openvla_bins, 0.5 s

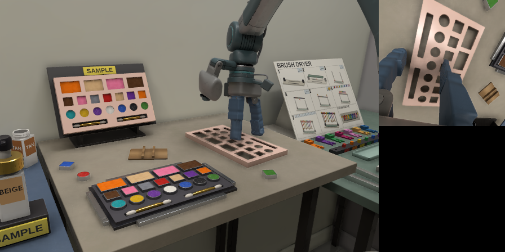R 123 24 792, -6 100 7, -79 0 -62, 72. Base. Camera 291, 2 -95 -31

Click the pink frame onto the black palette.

128 131 129 128 128 128 203 128 128 128
